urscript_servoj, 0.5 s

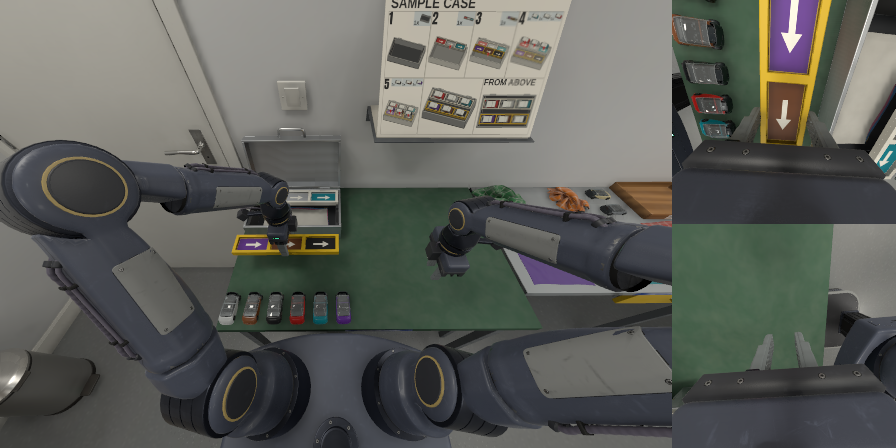R joints 8 2 6 126 -26 54 -77, 319 -262 157, 0 0 -100, -100 0 0, 30. L joints -8 28 5 108 -28 51 -58, 429 154 120, 0 0 -100, 100 0 0, 65. Torso joints 499. Base. Head 0 52. Camera 47 0 706, 61 0 -79, 0 -100 0
servoj([0.1465, 0.0427, 0.1049, 2.2002, -0.4475, 0.9346, -1.3375]) # right
rq_move(185) # right
servoj([-0.1366, 0.4914, 0.0850, 1.8884, -0.4946, 0.8986, -1.0193]) # left
rq_move(104) # left
set_torso([0.499])
set_base([0.000, 0.000, 0.0000])
set_head([0.0010, 0.9090])

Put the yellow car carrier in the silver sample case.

servoj([-0.1078, 0.6446, 0.0912, 1.6057, -0.4766, 1.0056, -1.1061]) # left
rq_move(133) # left
set_base([0.000, 0.000, 0.0001])
